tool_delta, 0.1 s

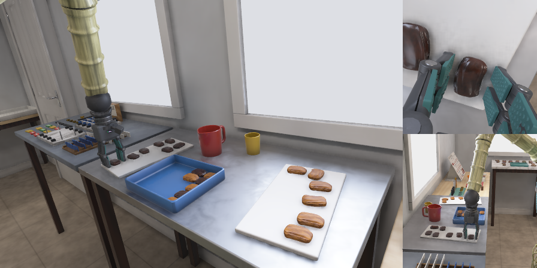R -387 360 894, -1 100 1, -71 0 -70, 50. Base. Camera 391, -4 32 95, 99 12 0

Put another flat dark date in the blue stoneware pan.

R500500500500500500483 B500500500
